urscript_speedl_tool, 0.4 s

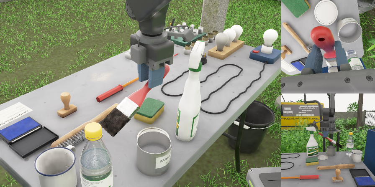R 33 335 619, 2 100 2, 61 1 -79, 28. Camera 544, 1 52 85, 100 -3 0

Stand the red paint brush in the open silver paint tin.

speedl(in_tool([0.027, 0.093, -0.069, -0.04, 0.67, 0.15]), a=5)
rq_move(253)
